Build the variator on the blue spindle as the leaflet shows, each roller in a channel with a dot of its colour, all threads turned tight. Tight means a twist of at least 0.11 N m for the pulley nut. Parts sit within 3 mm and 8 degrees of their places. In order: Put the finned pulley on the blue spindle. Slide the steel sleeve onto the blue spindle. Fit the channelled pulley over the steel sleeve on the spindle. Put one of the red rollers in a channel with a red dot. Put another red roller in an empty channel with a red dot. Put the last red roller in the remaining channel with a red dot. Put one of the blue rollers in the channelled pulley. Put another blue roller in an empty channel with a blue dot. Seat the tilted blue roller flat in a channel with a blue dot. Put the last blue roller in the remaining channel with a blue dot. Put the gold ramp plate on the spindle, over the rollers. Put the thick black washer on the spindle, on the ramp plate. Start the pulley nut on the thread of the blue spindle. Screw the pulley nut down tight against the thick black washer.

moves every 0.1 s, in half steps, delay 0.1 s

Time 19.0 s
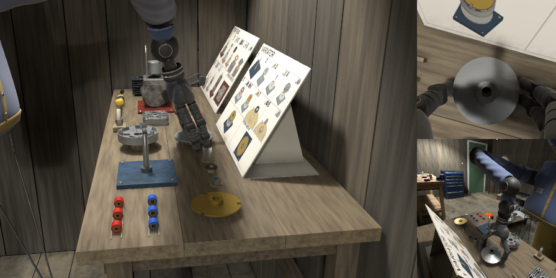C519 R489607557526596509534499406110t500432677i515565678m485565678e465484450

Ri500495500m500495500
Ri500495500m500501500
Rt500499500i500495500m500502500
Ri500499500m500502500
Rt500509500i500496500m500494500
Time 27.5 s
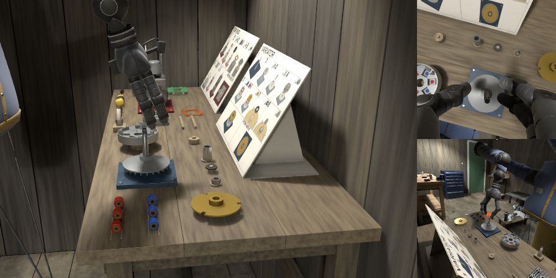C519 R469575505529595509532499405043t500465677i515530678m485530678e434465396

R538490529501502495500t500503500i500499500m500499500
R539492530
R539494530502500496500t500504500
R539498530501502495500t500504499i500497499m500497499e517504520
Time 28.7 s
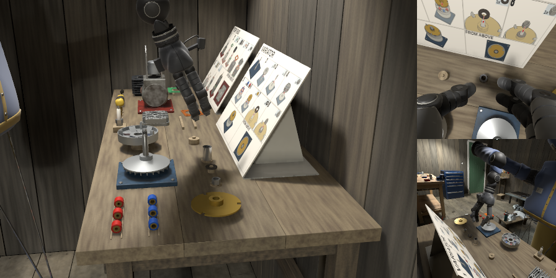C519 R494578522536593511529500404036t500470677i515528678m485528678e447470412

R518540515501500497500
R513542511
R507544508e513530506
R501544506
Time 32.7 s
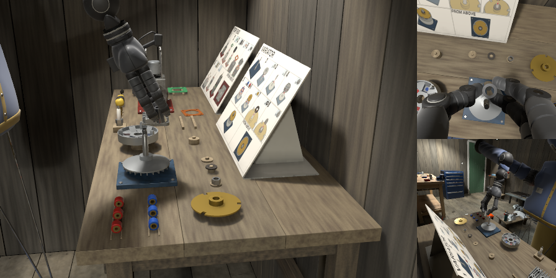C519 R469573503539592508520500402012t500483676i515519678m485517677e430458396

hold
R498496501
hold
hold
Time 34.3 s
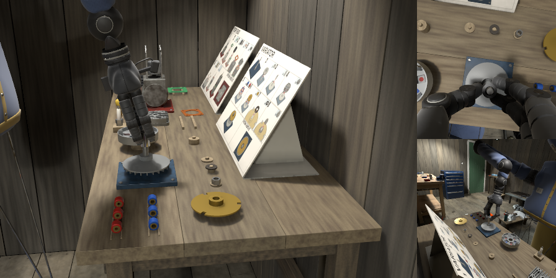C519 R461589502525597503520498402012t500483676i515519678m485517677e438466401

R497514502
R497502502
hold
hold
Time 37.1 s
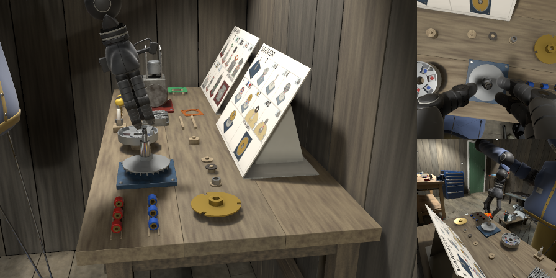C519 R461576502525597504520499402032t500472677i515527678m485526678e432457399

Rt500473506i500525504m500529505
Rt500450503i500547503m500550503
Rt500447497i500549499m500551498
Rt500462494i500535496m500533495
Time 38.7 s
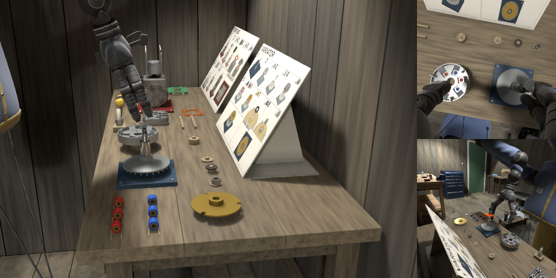C519 R454574528532594508526499403129t500422677i515573678m485573678e443450425

R473512595504494491500t500505500i500497500m500496500
R475528592503494493500t500503499i500501499m500501499
R480552572502494496500t500503500i500498500m500498500e540532586
R487570548502496496500t500500499i500501500m500502500e540546567
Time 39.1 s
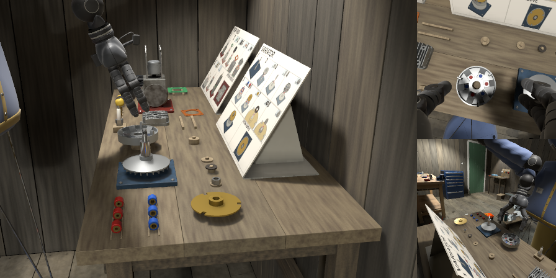C519 R450580546536593511530499405122t500427677i515571678m485571678e451451448

R493568523502498496500
R494554510t500499500
R497530502
R497510502
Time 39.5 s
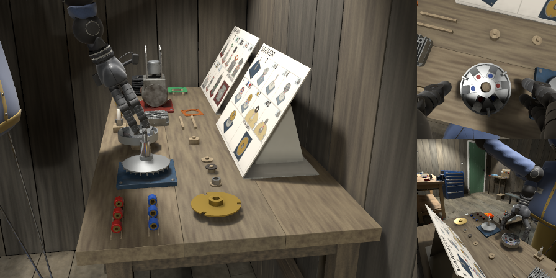C519 R449592549537592512531500405124t500426677i515572678m485572678e456460455

hold
hold
R501522502
R505544501
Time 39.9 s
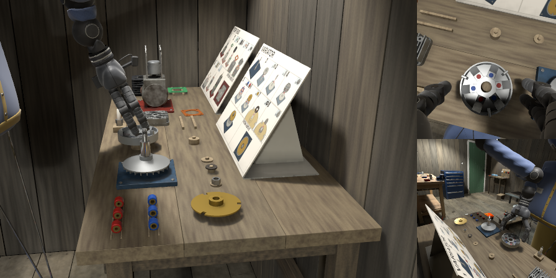C519 R449593549538592512531500405124t500426677i515572678m485572678e457461456

R504552502
R501542502t500505500i500496500m500496500
R498526501t500506500m500495500
Ri500495500m500495500
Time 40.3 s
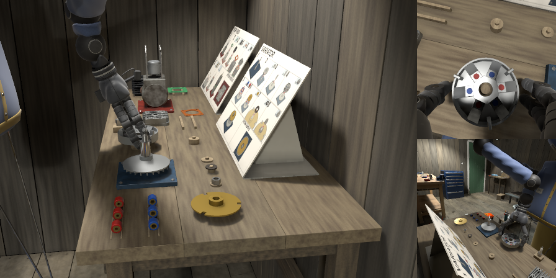C519 R450603549537592512531500405118t500429677i515570678m485570678e461469457

Ri500495500m500495500
Rt500502500i500495500m500495500
Rt500497500i500495500m500495500
Ri500495500m500495500
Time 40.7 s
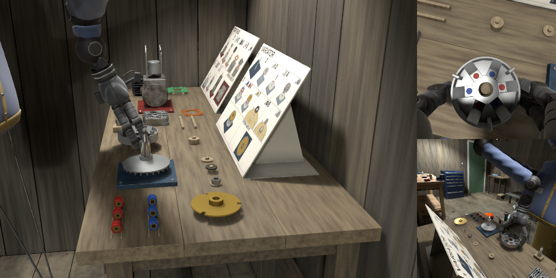C519 R450603549537592512531500405111t500431677i515564678m485564678e461469457

Ri500495500m500495500
Ri500495500m500495500
Ri500495500m500495500
Rt500508500i500497500m500497500
Rt500516500i500492500m500491500
Rt500524500i500485500m500485500
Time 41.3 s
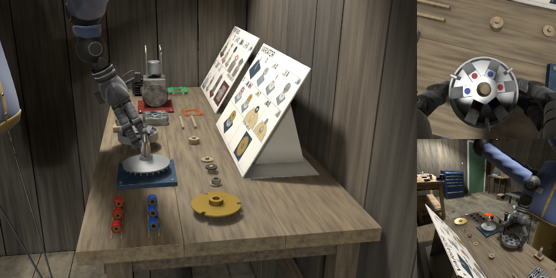C519 R450603549537592512531500405108t500430677i515560678m485560678e461469457

R497494502t500524501i500483500m500482500e498496497
R498478501t500525500i500480499m500480499e491480489
R498454501t500524500
R498428501
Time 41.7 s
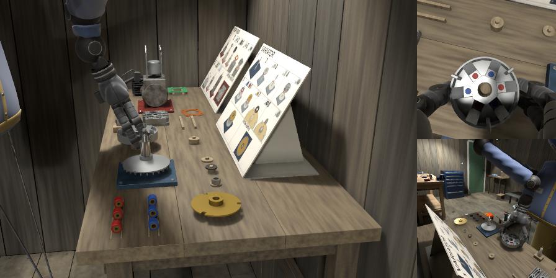C519 R450600549537592512531500405105t500432676i515560678m485560678e459465457

R498410501
R501398490500498500500e457432444
R505398474500496500500e450436420
R512420442500494500500e449462388
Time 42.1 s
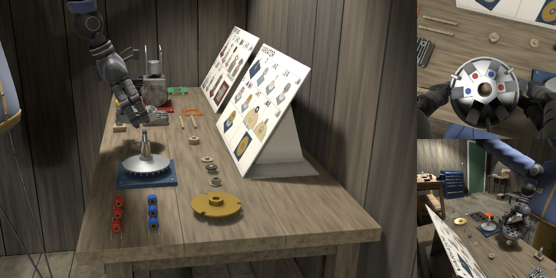C519 R450582547538592512531500405105t500432676i515560678m485560678e450451446

R519448414498492501500e453494358
R525472397498492501500e453518344
R526488391500492500500e449532344
R524496392500492500500e443540346
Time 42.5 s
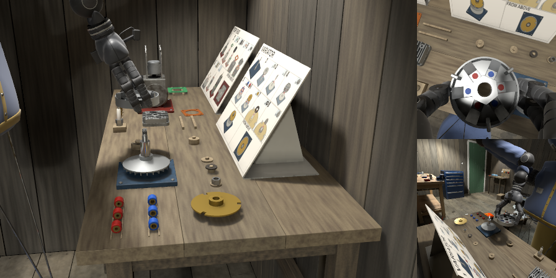C519 R455573529536592514537500407105t500432676i515560678m485560678e440452416

R522496393499490498500e434546351
R524498395497490499500e426550358
R522504401497492499500e428552371
R515524435e460550417
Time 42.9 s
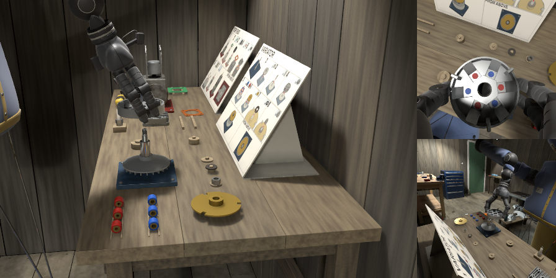C519 R460573507535592517544500410105t500432676i515560678m485560678e426462388

R505544474e496546463
R501546497e514538492
R498532504e511528491
R497512502500500500500e502516492
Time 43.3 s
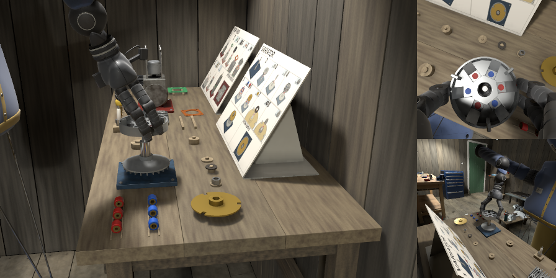C519 R462581500535592517544500410105t500432676i515560678m485560678e427469384

Re497510490
hold
hold
hold
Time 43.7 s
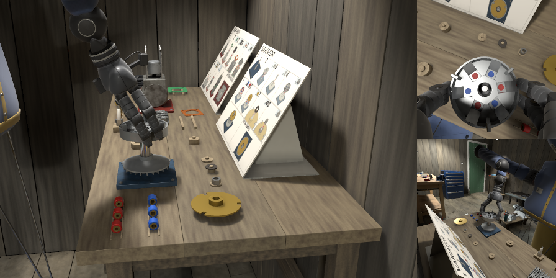C519 R461583500535592517545500410105t500432676i515560678m485560678e427470384

hold
R499500503
R500504504500502500500
R500508504
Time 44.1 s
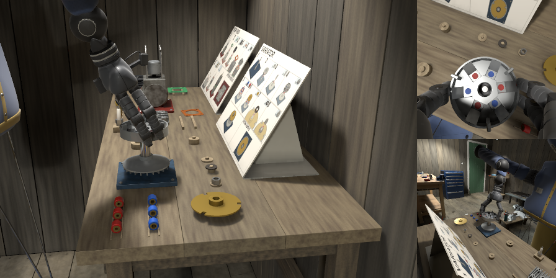C519 R461583500535592517544500410105t500432676i515560678m485560678e428470385

R499510503
R498514501
R496520500
R496532500e507526496
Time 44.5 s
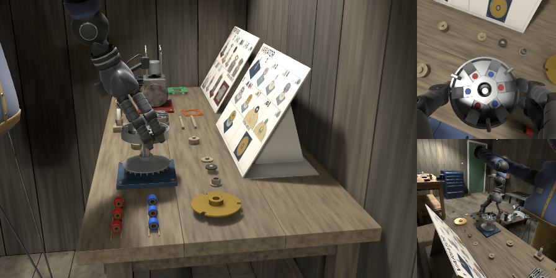C519 R462586500535592517544500410105t500432676i515560678m485559678e429473385

R499528503e507524496
R499522503e505524492
R497518502e503522493
R497512502e500516493
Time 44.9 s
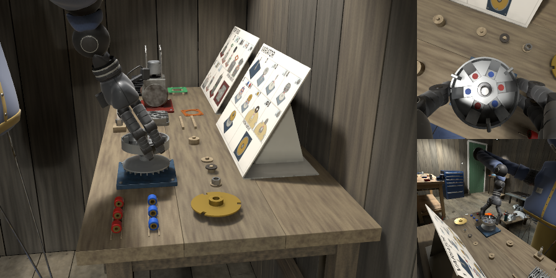C519 R462592500535592517544500410105t500432676i515560678m485559678e431476385

hold
hold
hold
R499498503t500512501i500490500m500490500
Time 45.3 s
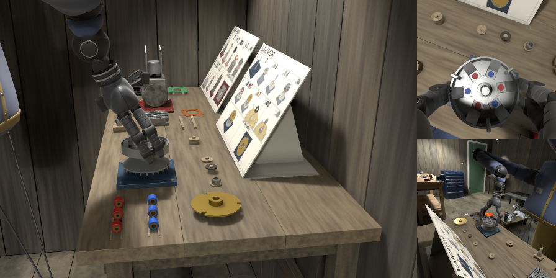C519 R461593500535592517544500410105t500432676i515559678m485559678e432477385

Rt500500501i500500501m500500501
Rt500499500i500501500m500501500
Rt500498500i500502500m500502500
Rt500497500i500503500m500503500
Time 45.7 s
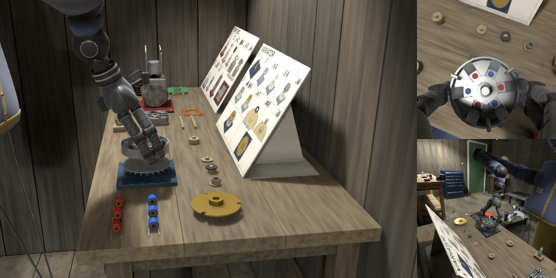C519 R462593500535592517544500410109t500429676i515561678m485561678e432477385

Rt500494500i500509500m500509500
Ri500510500m500511500
Rt500499500i500507500m500508500
Rt500502500m500503500
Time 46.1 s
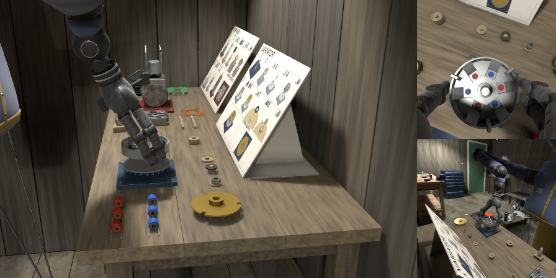C519 R462593500535592517544500410124t500424676i515570678m485571678e432477386

hold
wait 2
R498474501
R498450501t500505500i500496500m500496500
R497442502t500513500i500488500m500488500
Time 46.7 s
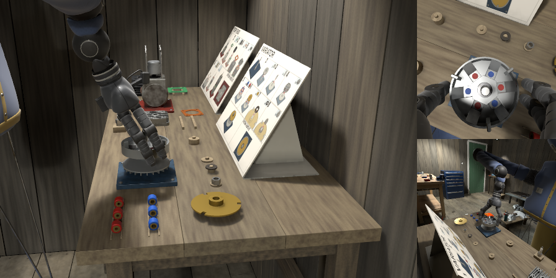C519 R462590500535592517544500410123t500427676i515571678m485572678e430474385

R498452504i500488500m500488500e478470490
R499458503i500488500m500488500
R499464498t500504500i500488500m500488500
R494472490500504504500t500503500i500488500m500488500
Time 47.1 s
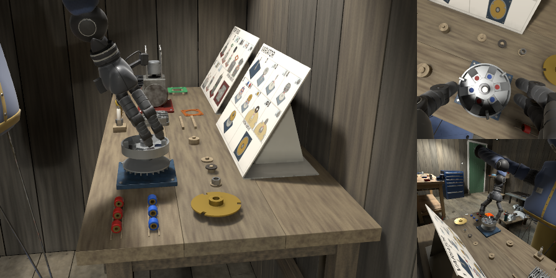C519 R462581500535592517544500410097t500439677i515558678m485558678e426467384

R490478480500508507500t500506500i500488496m500488497
R491484473499510510500t500508500i500488490m500488491
R491490470499510510500t500509500i500487484m500487485
R490496471499510510500t500510496i500488486m500488485
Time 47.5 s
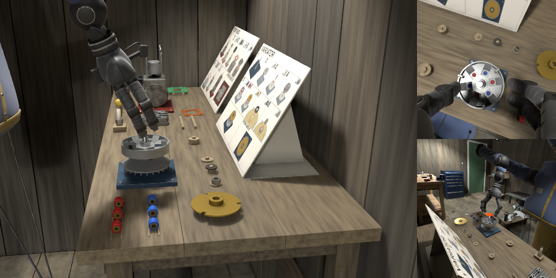C519 R460577495531594515539502408073t500446677i515541671m485542672e421466380

R490498471497510511500t500512490i500489492m500490491
R490498471497510511500t500512486i500490497m500490496e479498480
R491496470496510509500t500512486i500494499m500494499
R489496469498510508500t500510491i500494499m500494499
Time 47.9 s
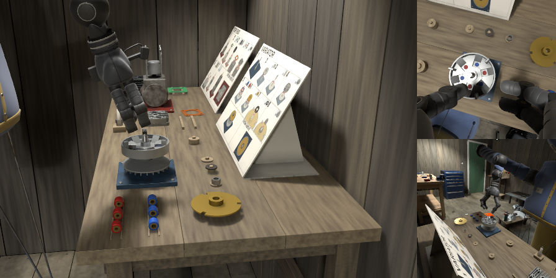C519 R458577489525596512532504405044t500461665i515528660m485528660e417465377

R489498469499510510500t500507496i500495500m500495500
R490498468497510511500t500506499m500495500
R490498471496510509500t500505500
R490498471496512509500t500505500
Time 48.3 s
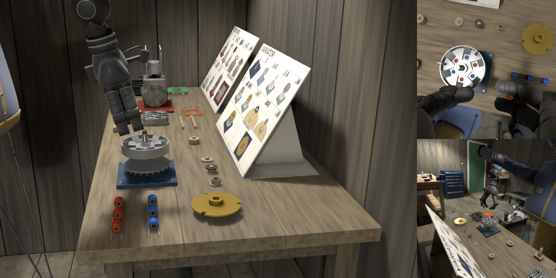C519 R456577481519598510525505403029t500471658i515522660m485523660e414466373

R490498471496512509500
R490500471496510509500t500505499i500497499m500498499e482502485
R490504471496510509500t500500499i500499500m500499500e485504486
R490506471496510509500t500502499i500497499m500497499e485504486
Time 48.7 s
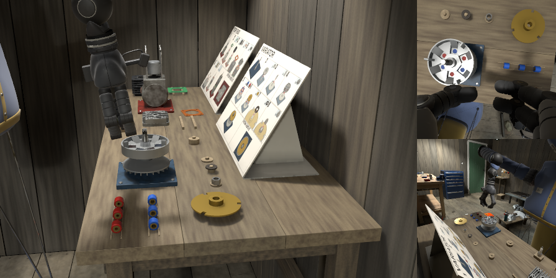C519 R454577475513599506517504401022t500476658i515521660m485521660e411467370

R490508471496510509500t500501501i500501500m500501500e483492491
R491510473496510509500e482480497
R492512475495510508500e488486496
R493516476497510507500e493504492
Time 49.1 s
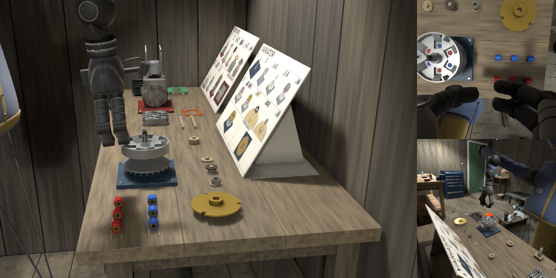C519 R452580469507600503509503400022t500477659i515521660m485521660e408464370

R491522477497508507500
R493524481497506507500
R492526484496506505500
R493526488498506504500
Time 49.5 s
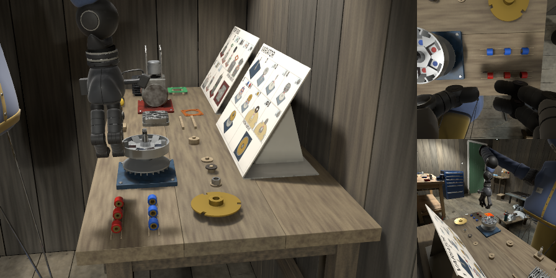C519 R451585464503600501503501400022t500477659i515521660m485522660e408466369

R495528491
R497530495498502501500
R497532495498502501500
R497530499
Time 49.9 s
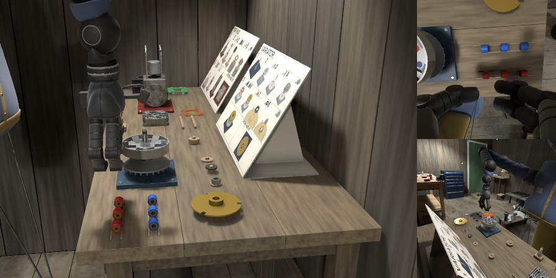C519 R450591461501600500501500400022t500477659i515521660m485522660e410471368

R497530499e506518499
R498530501
R498530501
R499532503
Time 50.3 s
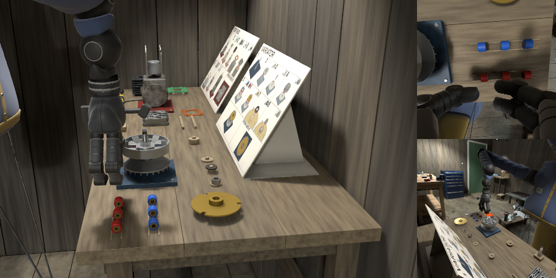C519 R450598461500600500500500400022t500477659i515521660m485522660e412474368

R498530501
R498518501
hold
hold
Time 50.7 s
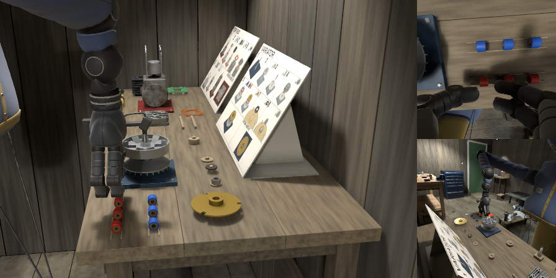C519 R450604461500600500500500400022t500477659i515521660m485522660e414477368

hold
R498512508498502501500
R497526511
R497530511500502500500
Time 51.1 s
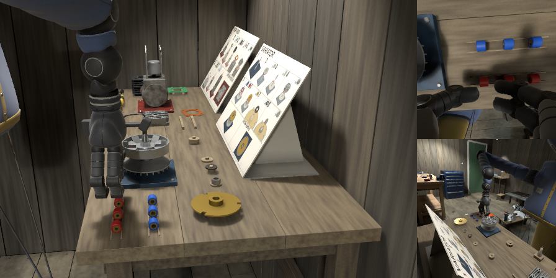C519 R450606462500600499500499400022t500477659i515521660m485522660e417479370

R496522505
R497512502
R498502501500500500500e497498499
Re497496499
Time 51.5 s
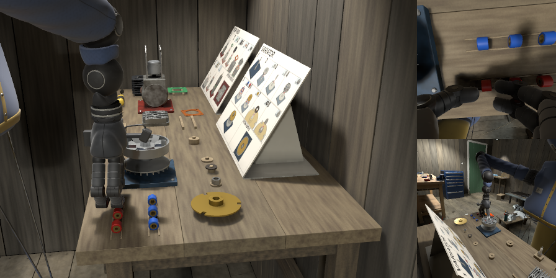C519 R450610462500600500499500400022t500477659i515521660m485522660e418480370

Rt500504500i500496500m500496500
Rt500505500i500495500
Rt500505500m500495500
Rt500504500i500495500m500495500
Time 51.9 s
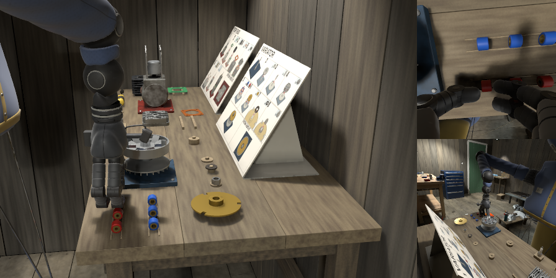C519 R450610462500600500499500400015t500481659i515518660m485518660e418480370

Rt500503500i500495500m500495500
Rt500503500i500495500m500495500
Rt500499500i500501500m500495501
Ri500501499m500495500
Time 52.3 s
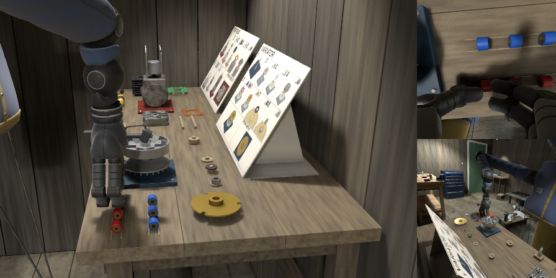C519 R450610462500600500499500400008t500483660i515515661m485513660e418480370

Rm500495500
Rt500502498i500498499m500500499
Rt500504498i500497499m500500499
Rt500506500i500495500m500498500
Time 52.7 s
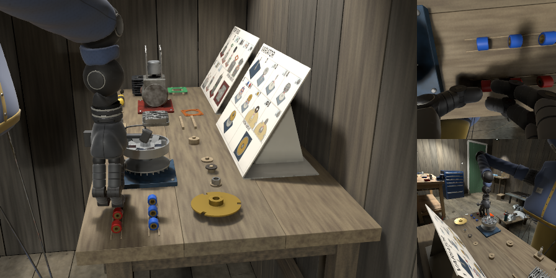C519 R450610462500600500499500400007t500483658i515515660m485509660e418480370

Rt500501500i500499500m500499500
Rt500502499i500498499m500498500
Ri500497498
Rt500503498i500496498m500498499
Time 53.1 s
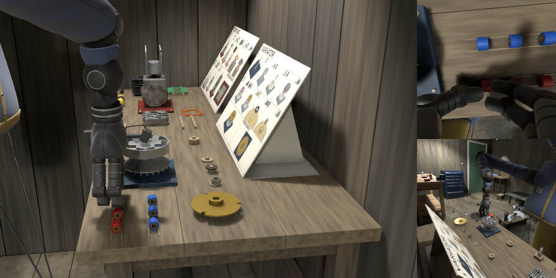C519 R450610462500600500499500400005t500484659i515516661m485507659e418480370

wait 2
R498474504m500499500
R498446504
R499418503
R499402503e464448494
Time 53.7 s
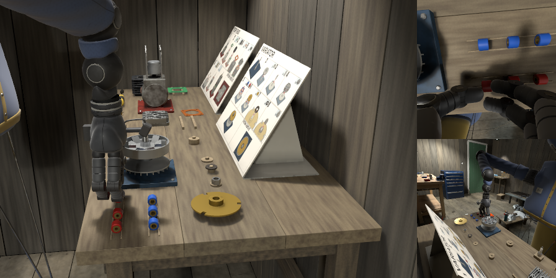C519 R450603462500600500499500400004t500484659i515516661m485506659e414475369

R499394514499500503500e471438506
R501398530498500508500e493442523
R504418558498502515500e527444554
R509442585497502523500
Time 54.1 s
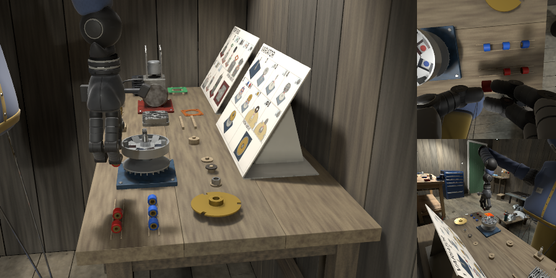C519 R450582466497600500499499400004t500484659i515516661m485506659e413462375

R510468603497502525500
R509488609498502527500
R508498611498502527500e590498607
R507504605498502527500e581500608
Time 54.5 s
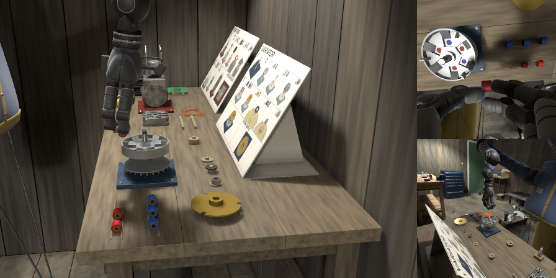C519 R452577487479598497497497400004t500484659i515516661m485506659e431457397

R505522579498502520500e556492590
R502544546499502510500e537502557
R499546517e523514526
R498538504e514524501
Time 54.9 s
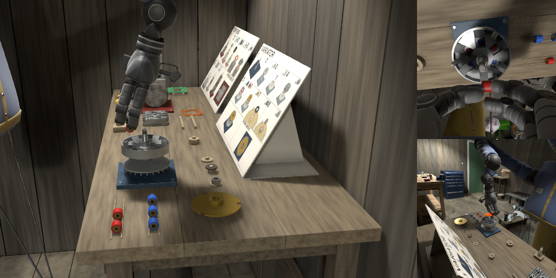C519 R453583501467594495497494400004t500484659i515516661m485506659e441457412

R500518500502500499500e506516494
R498504501
hold
hold
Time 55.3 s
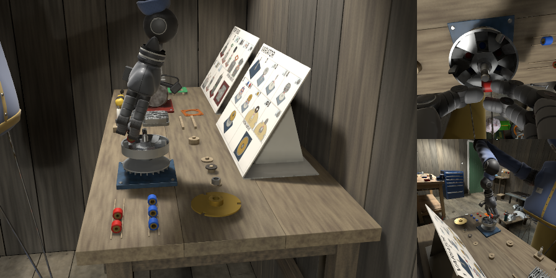C519 R453587501468594496497495400004t500484659i515516661m485506659e441459412

hold
hold
R498508504502498499500
R498518504
R497518502
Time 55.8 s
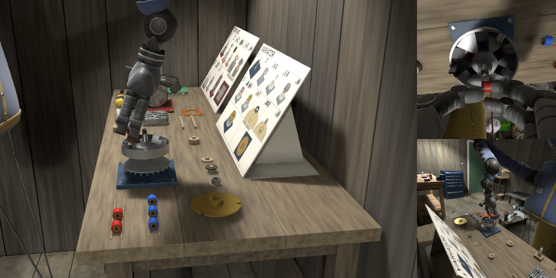C519 R453588501468595497498496400004t500484659i515516661m485506659e442460411

R498510501500500500500
R499504503
R499504503
hold
